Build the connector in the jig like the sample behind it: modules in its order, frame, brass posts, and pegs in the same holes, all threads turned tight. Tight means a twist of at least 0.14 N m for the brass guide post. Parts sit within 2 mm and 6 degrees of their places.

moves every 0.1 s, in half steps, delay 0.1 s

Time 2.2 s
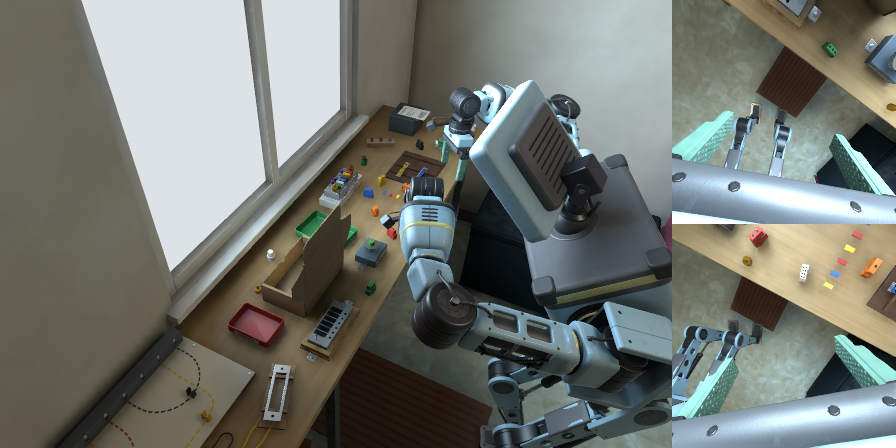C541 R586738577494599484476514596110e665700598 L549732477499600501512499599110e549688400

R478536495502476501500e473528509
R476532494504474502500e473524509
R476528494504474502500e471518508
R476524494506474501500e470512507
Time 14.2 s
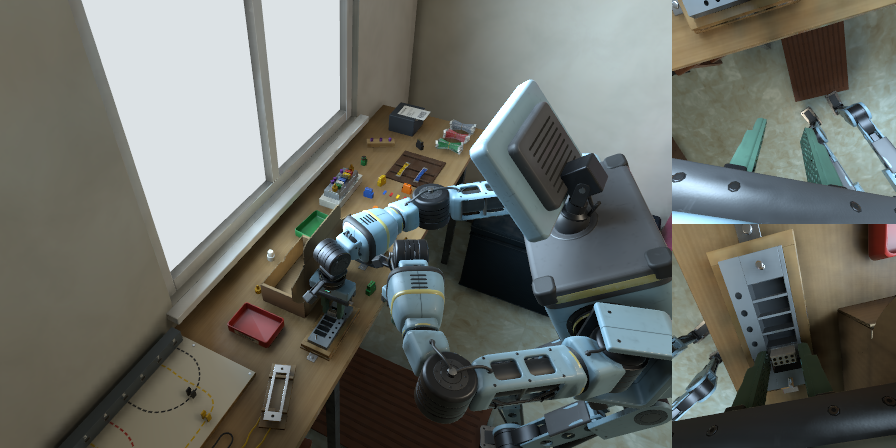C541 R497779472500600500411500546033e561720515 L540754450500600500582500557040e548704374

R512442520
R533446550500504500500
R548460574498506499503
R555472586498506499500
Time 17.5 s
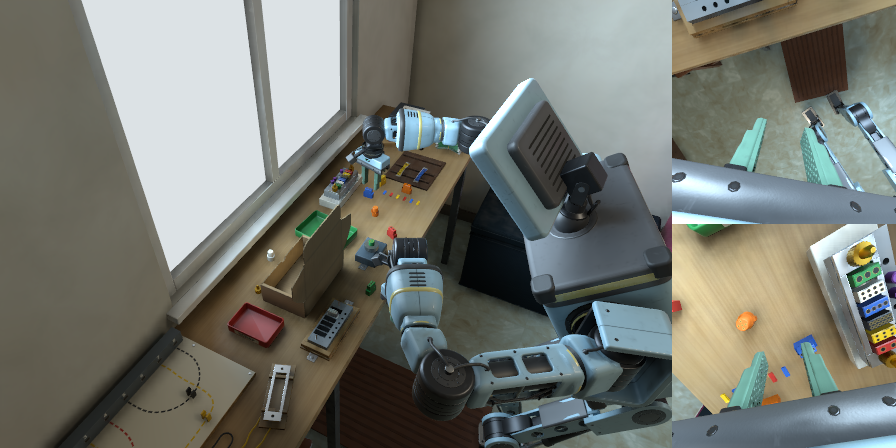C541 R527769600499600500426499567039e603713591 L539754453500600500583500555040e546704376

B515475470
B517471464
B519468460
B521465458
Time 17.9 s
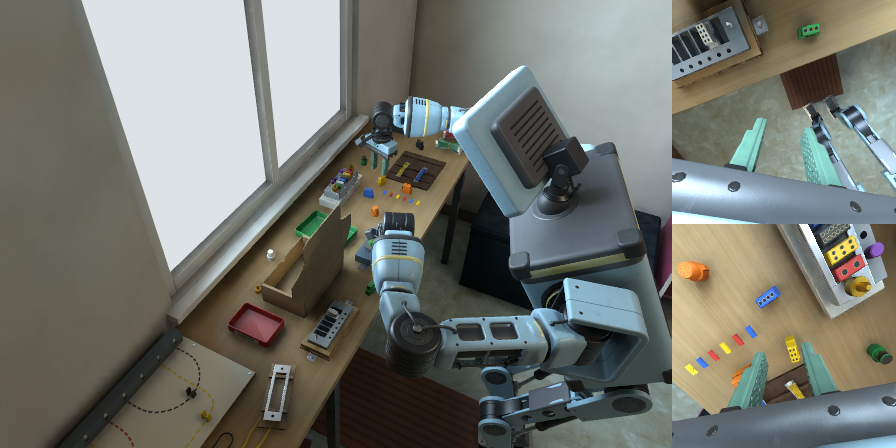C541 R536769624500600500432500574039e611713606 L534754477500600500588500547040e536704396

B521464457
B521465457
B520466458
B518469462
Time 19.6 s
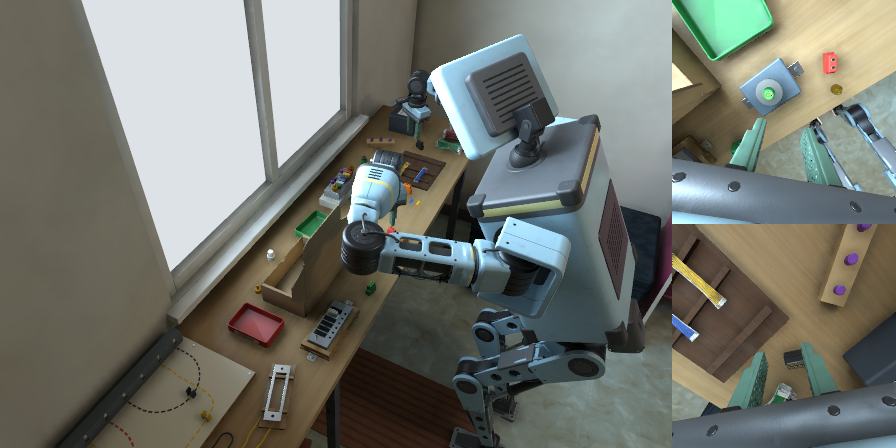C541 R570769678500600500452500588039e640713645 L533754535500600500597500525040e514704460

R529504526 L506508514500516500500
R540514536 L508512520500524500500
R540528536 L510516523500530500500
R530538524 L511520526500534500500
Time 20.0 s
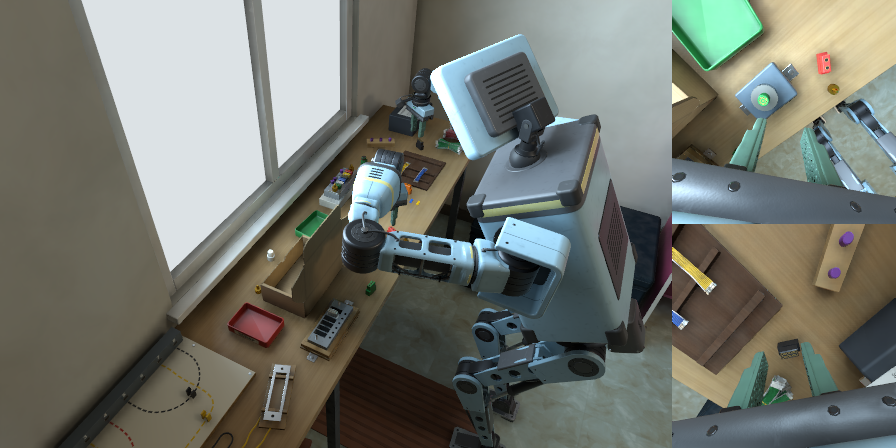C541 R575770683499600500452500588039e643714645 L534755538500600500599500514040e514705463

R514538512500502500500 L512520529500534500500
R504526505 L511518531500534500500
L511518531500536500500
L512520529500536500500
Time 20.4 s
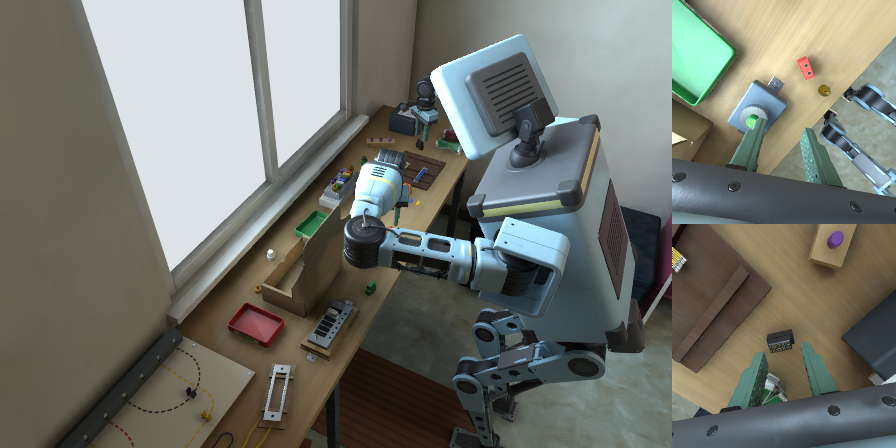C541 R579778686500600500453500588039e645716645 L536760544500600500599500489040e516708470

L512520529501534498500
L512518529501534498500e509504527
L512518529500536500500
L512520529502536501500
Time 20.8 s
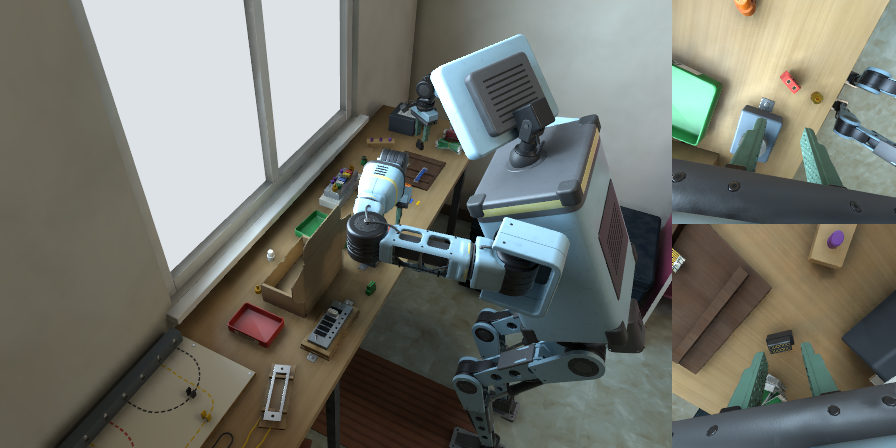C541 R579778686500600500453500588039e645716645 L539764550500600500593500463040e518710476

L511526526502536501500
L509528522500534500500
L509530518500534500500
L506532514500534500500
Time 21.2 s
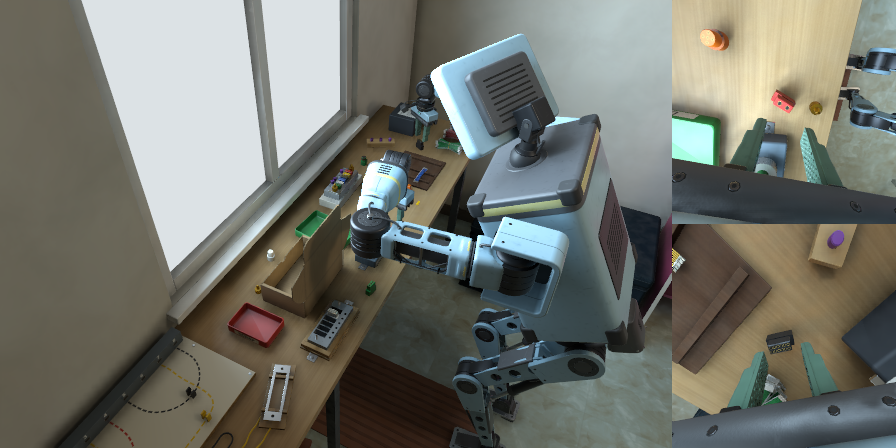C541 R579778686500600500453500588039e645716645 L542769556500600500579500439040e520712482

L504532509500534500500
L502528505500530500500
L501524503500524500500
hold
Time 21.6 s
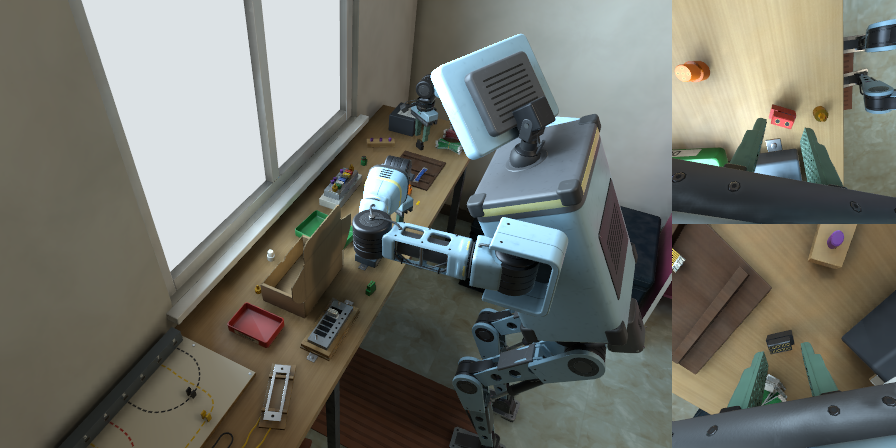C541 R579778686500600500453500588039e645716645 L543776558500600500562500422040e521716484

L500504500
hold
hold
L499506502
L500512504500500500495
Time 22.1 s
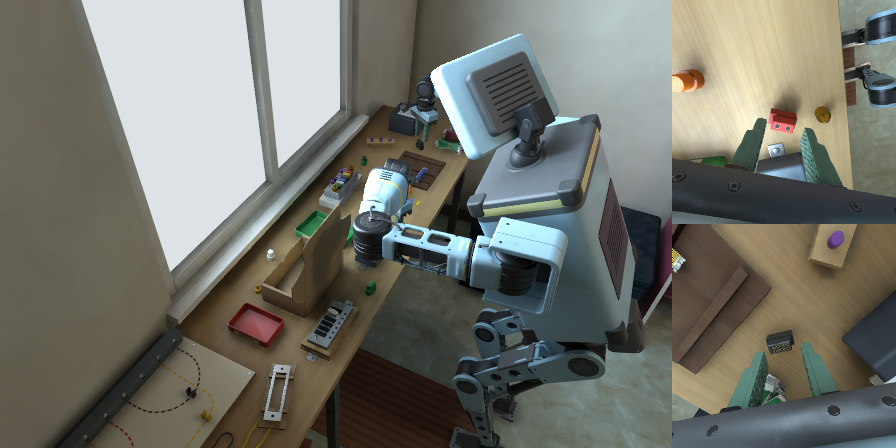C541 R579778686500600500453500588039e645716645 L543778558500600500558500418040e521717485

L501514503
L500514500e500500500
L498510499
L500504500
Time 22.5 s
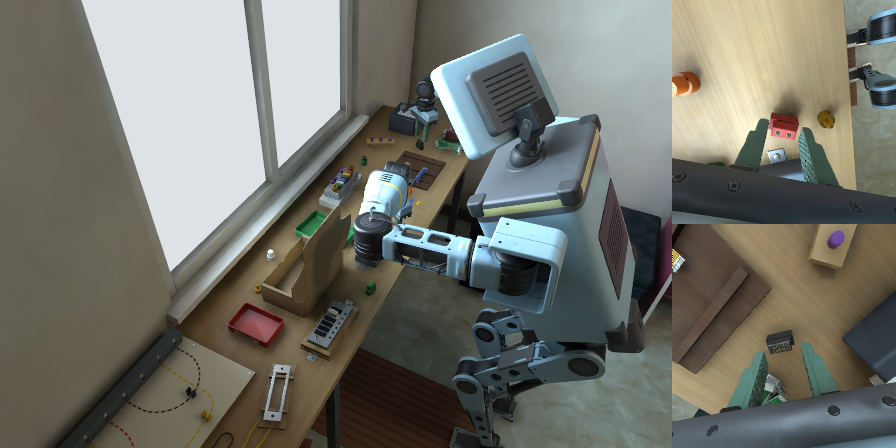C541 R579778686500600500453500588039e645716645 L542781559500600500558500418035e522718485

hold
L500502500501500498465
hold
L500500500500500500500
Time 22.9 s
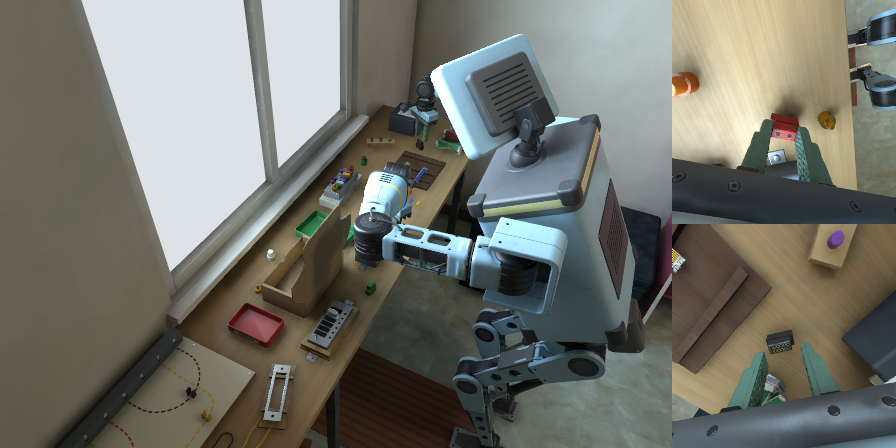C541 R579778686500600500453500588039e645716645 L542781559500600500558500418025e522718485

hold
hold
hold
L498474499500498500500
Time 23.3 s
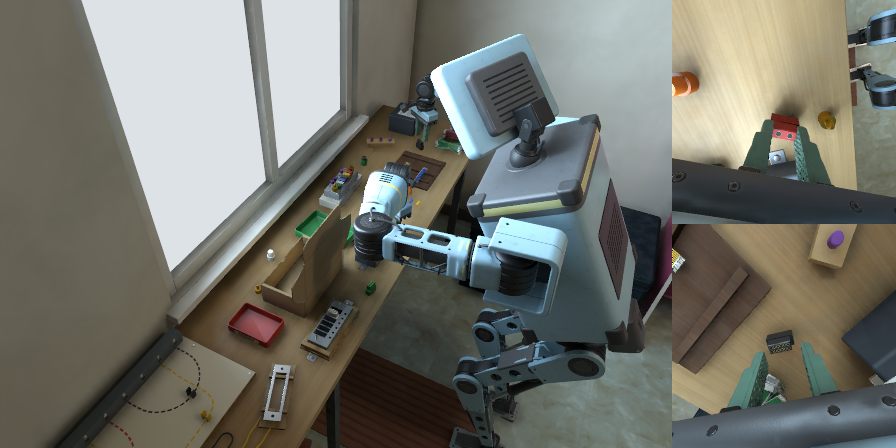C541 R579778686500600500453500588039e645716645 L543781559500600500558500418025e522718485

L497446496500496500500
L492422485500492500500
L487418469500488500500
L476432442500488500500e476460441
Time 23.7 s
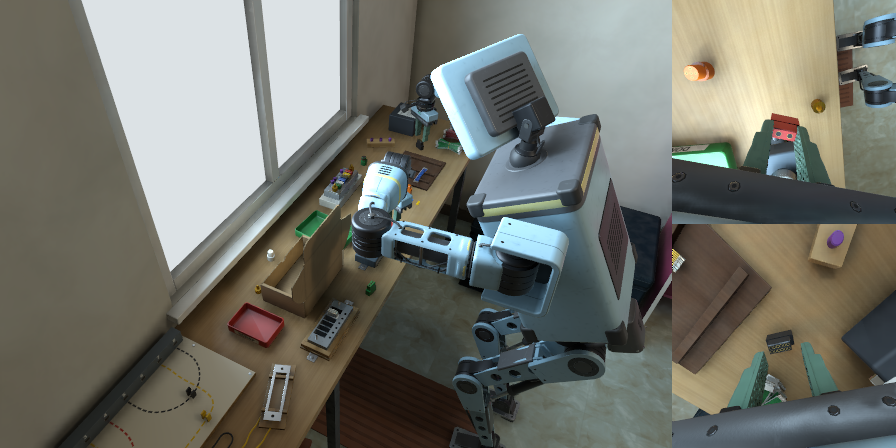C541 R579778686500600500453500588039e645716645 L541768557500600500561500421025e520714483

L467456420500488500500e473470417
L463474409500488500500
L463484407498488499500
L462494404498488499500
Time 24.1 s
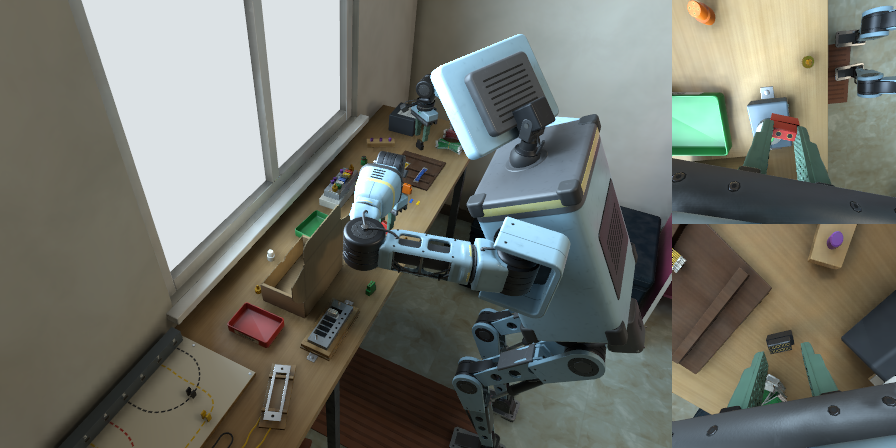C541 R579778686500600500453500588039e645716645 L534760539500600501568501427025e515707467

L462500404498488499500
L462504404498488499500e500498394
L462504404500488500500
L462504404500486500500
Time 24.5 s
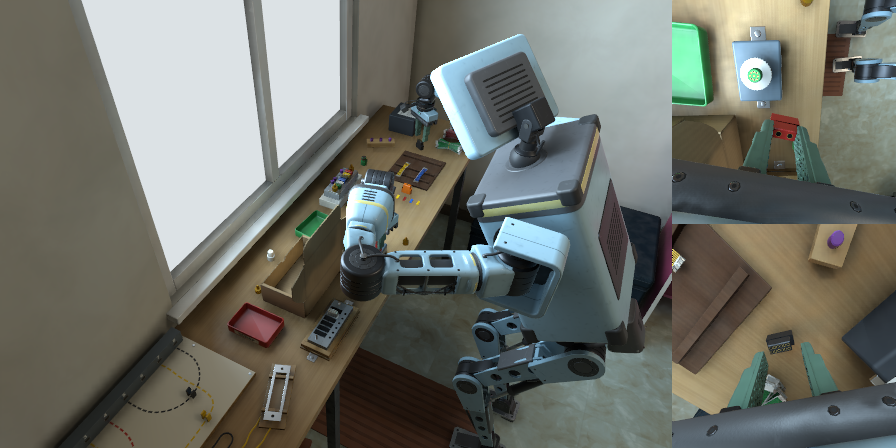C541 R579778686500600500453500588039e645716645 L526760518500600501575500434025e513707445

L462504404498486499500
L462504404498488499500
L462504404499488502500e534498407
L462504404499488502500e539496410
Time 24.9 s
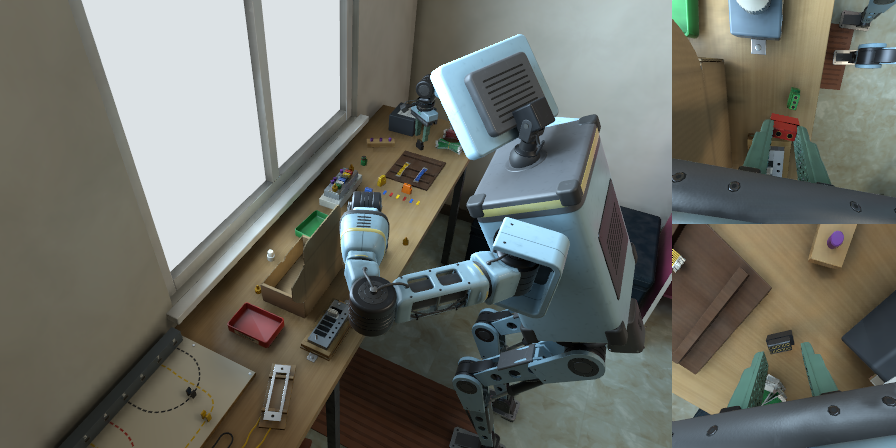C541 R579778686500600500453500588039e645716645 L517760497500600500581500441025e518709423

L461504406500488500500e544500415
L460506407498488499500e545504422
L455504407498488499500e545502435
L450502409500488500500
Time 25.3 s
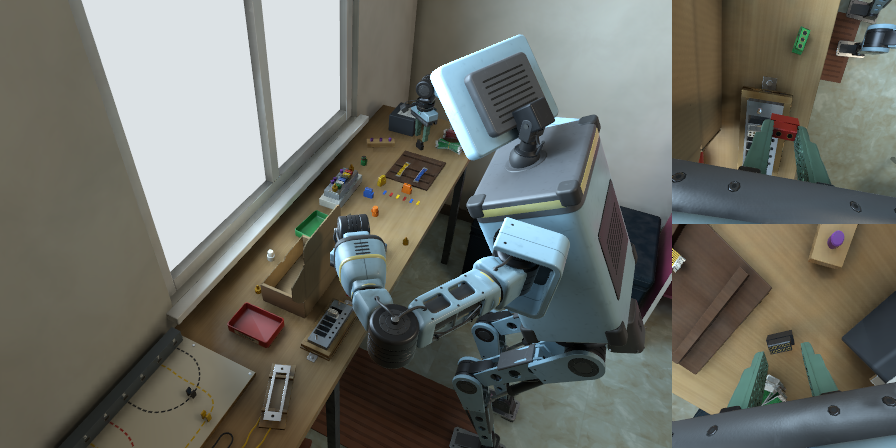C541 R579778686500600500453500588039e645717645 L508762477500600500586500449025e527709404

L442504416499490502500
L432512431
L427514449
L446528470500500500500
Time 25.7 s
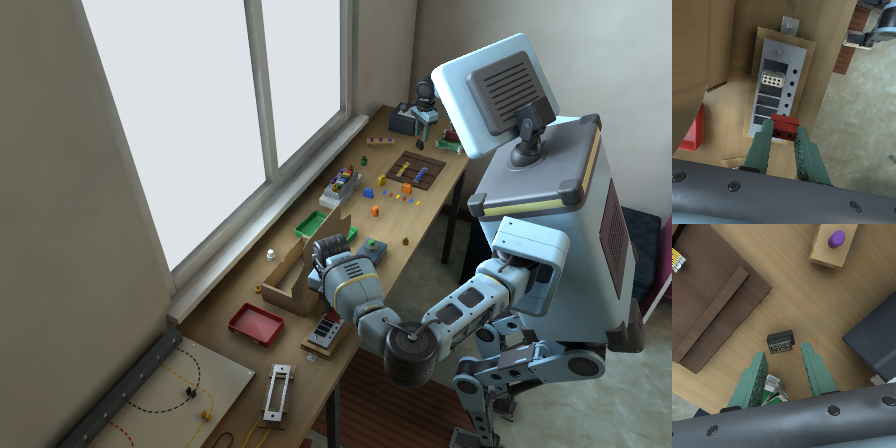C541 R579778686500600500453500588039e645716645 L495763460500600500589500454025e535709394

L471538487
L488528496
hold
hold
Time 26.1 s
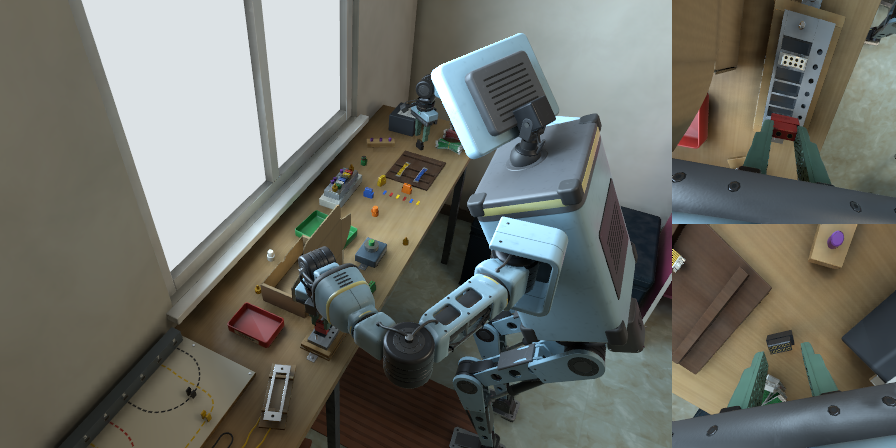C541 R579778686500600500453500588039e645716645 L489769457500600500589500454025e534711395

L500500500
L499500502
R498502495 L495502504
R496504491 L494504508
R496510494 L495512506
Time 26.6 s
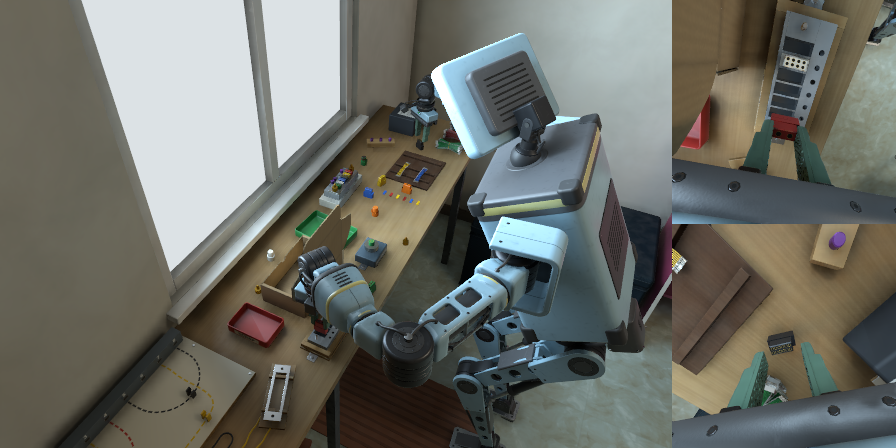C541 R579778686500600500453500588039e645716645 L488769458500600500589500454025e534711395

R499516497500498500496 L499522502
R500518500 L500520500
R500516500500500500500 L500512500
R500510500 L500510500
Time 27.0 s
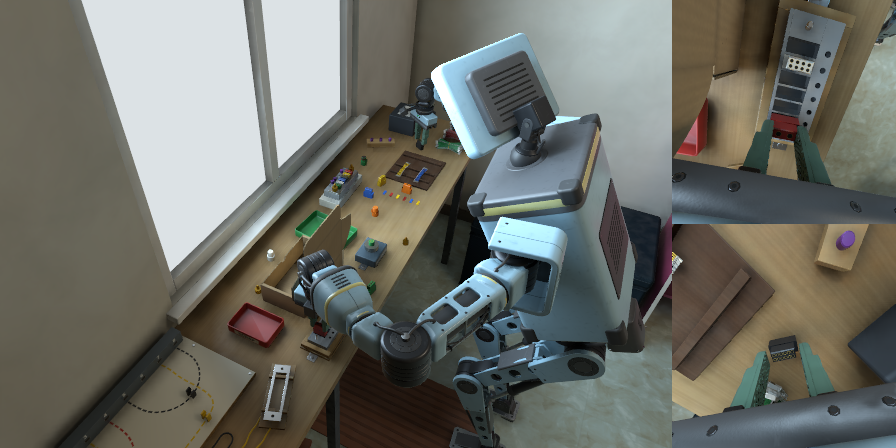C541 R579781685500600500452500588035e645717645 L488773458500600500589500454025e533712396

R500504500 L500510500
L500510500
hold
hold
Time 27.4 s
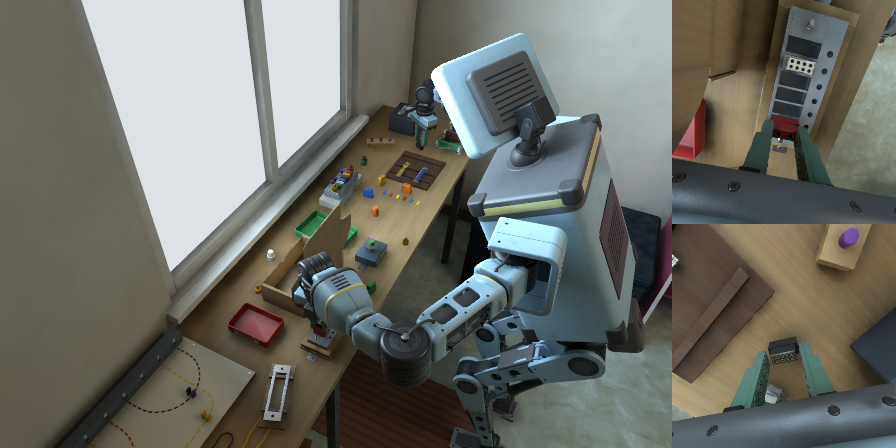C541 R579782685500600500452500588035e644718645 L488775458500600500589500454025e533713396

R500500500500500500465
hold
hold
hold
hold
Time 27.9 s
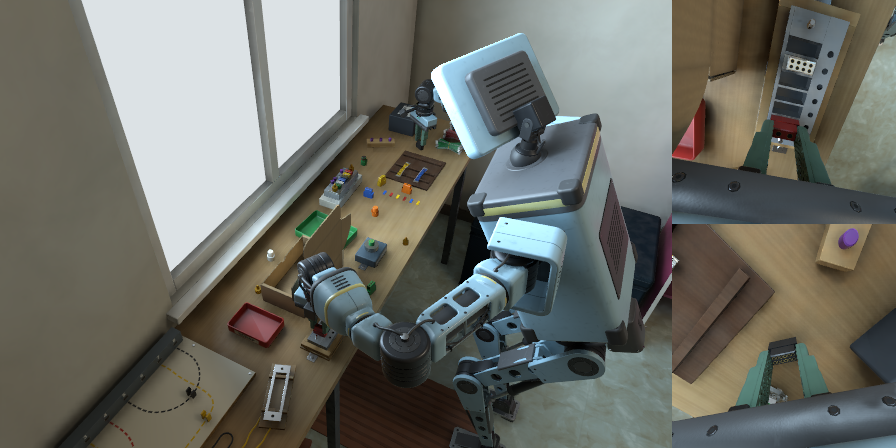C541 R579782685500600500452500588025e644718645 L488775458500600500589500454025e533713396

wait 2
L500508500
L500518500
L500520500
L500516500
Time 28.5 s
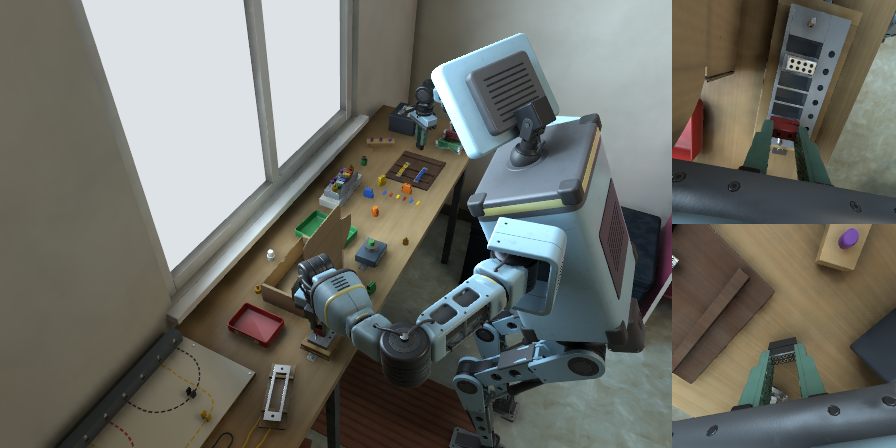C541 R579782685500600500452500588025e644718645 L488776458500600500589500454025e533713396

hold
hold
L500504500500500500510
L500504500500500500508
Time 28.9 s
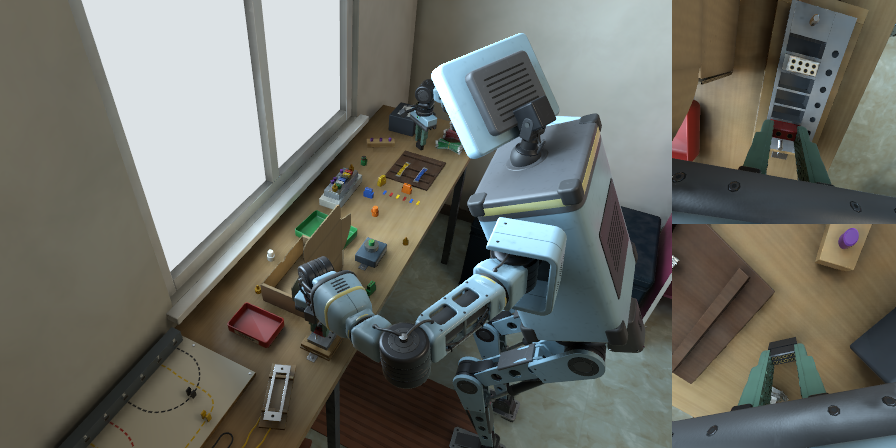C541 R579782685500600500452500588025e644718645 L488778459500600500589500454025e533714397

hold
hold
R500496500 L503496499
R501474498500498500500 L504480497
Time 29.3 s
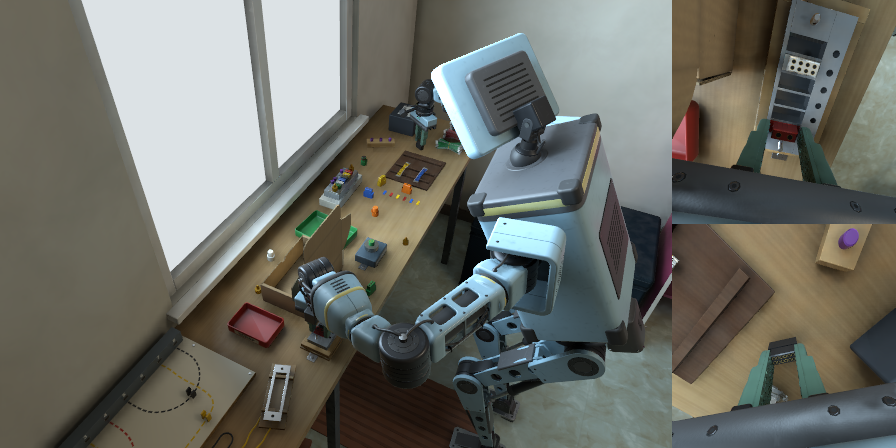C541 R579782685500600500452500588025e644718645 L488779459500600500589500454033e533714397

R501448494500494500500 L505460496e504482493
R499428479500490500500e518474505 L512450495500498500500
R500422460500486500500e525472504 L521450499500494500500
R498436434500484500500e532474503 L530470520500484500500
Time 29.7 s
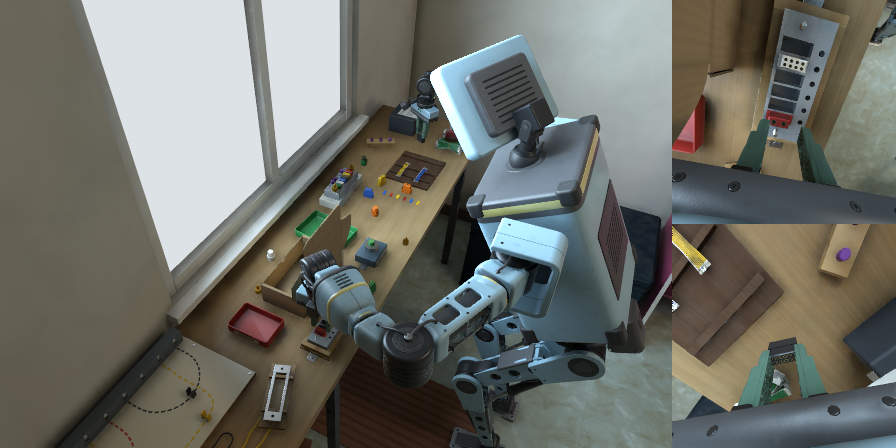C541 R579770682499600500447500585025e647715645 L490770458500600500589500455033e534711395

R499464414498484499500 L540492545500472500503
R498484402498484499500 L545502557498466499500
R496492399500484500500 L546500560500464500500
R497500397500484500500 L546502560500464500500
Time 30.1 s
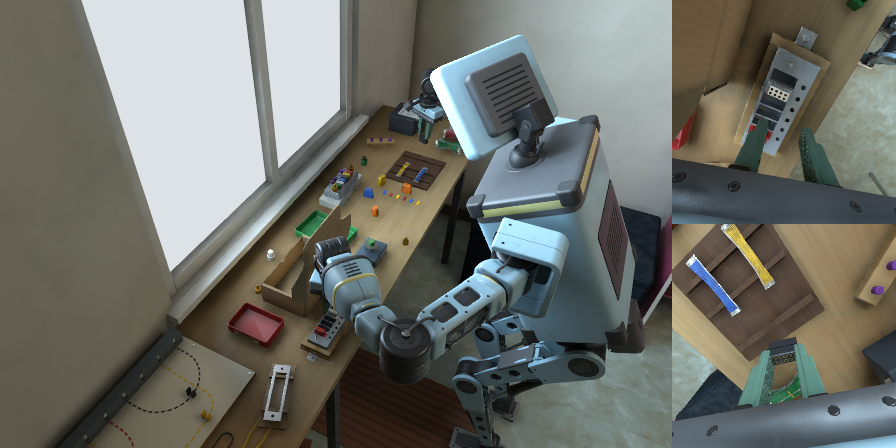C541 R578763663499600501437499578025e654711646 L498768467500600500597500474036e532711397

R497502397498484499500 L546502560500464500500
R497502397498484499500 L546502560500464500500
R497502397498484499500 L547500558500464500500e475494536
R497502397498484499500e487496500 L547500558500464500500e474496543
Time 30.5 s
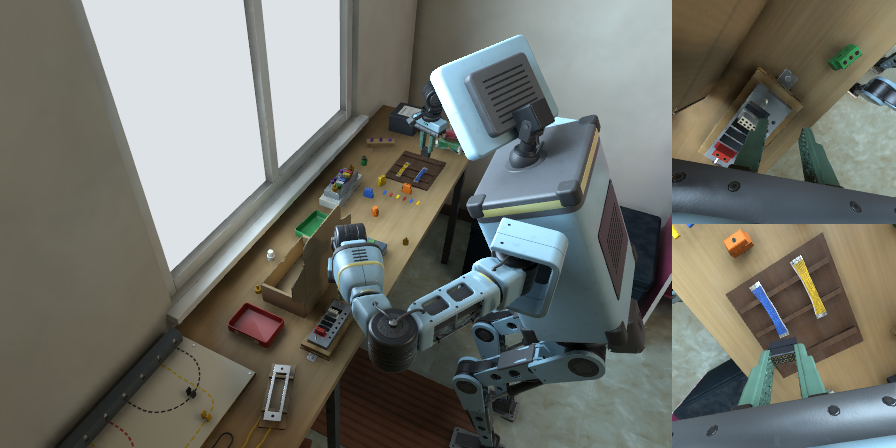C541 R578763641500600501428499570025e655712646 L509768480499600500600501501036e527712404

R497500397497482501500 L546500560500464500503e473502549
R495500396499482502500 L546502560501464498500e474504552
R498502398500484500500 L547504558500464500500e474504554
R498500398498484499500 L546500560500464500500e475504557
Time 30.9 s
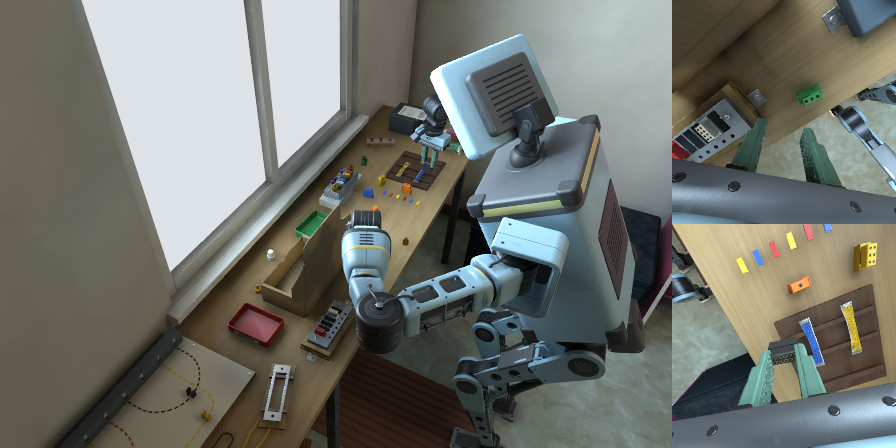C541 R577763618499600500420499560025e651712646 L519768493500600500596500528039e521711414

R497500397498484499500 L546500560500464500500e476504560
R497502397500484500500 L547502558500464500500e479504563
R497500397500484500500 L547502558502464501500e482502565
R497500397498484499500 L548500560502464501500
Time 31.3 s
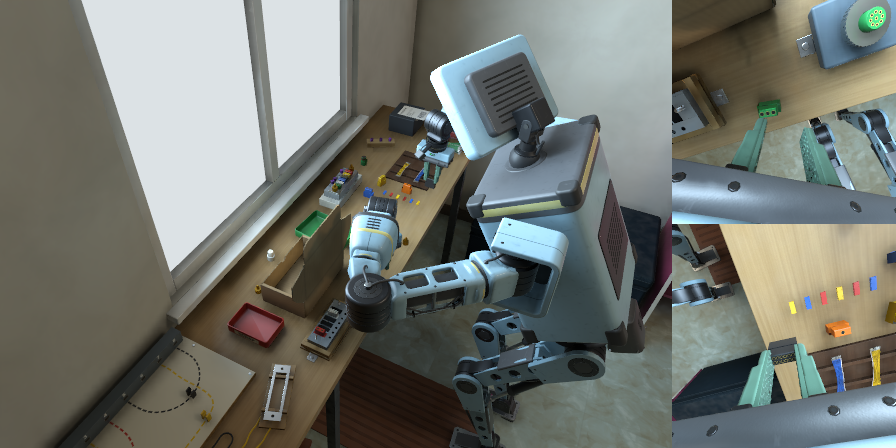C541 R577763596499600500413499550025e639713645 L529769505500600499585501552039e516712428

R496500399498484499500 L548502560500464500500
R498500407500484500500 L546502560500464500500
R499500419500486500500 L545500557500464500500
R499500436497490501500e449498476 L541500552500468500500
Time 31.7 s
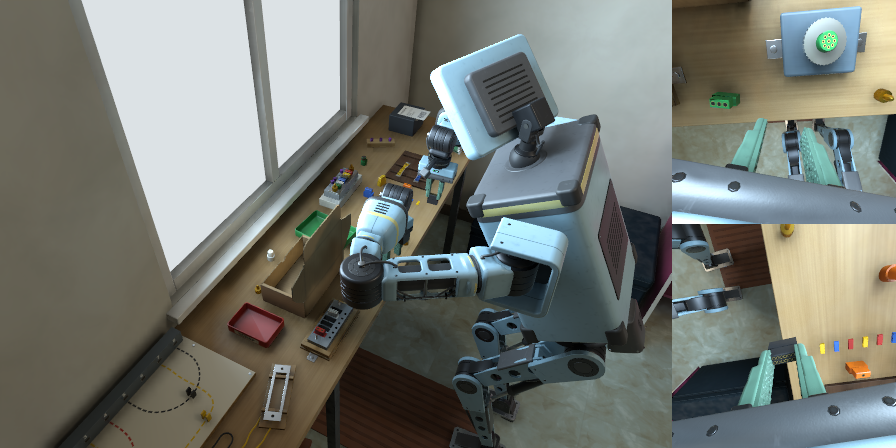C541 R577763575500600501408500539025e622714639 L540769518500600499568501573039e514713444

R498500456497494501500 L535502545502472501500
R499500479 L527502534502480501500
R499500493 L518500523501486498500
R500500500500500500500 L508500511
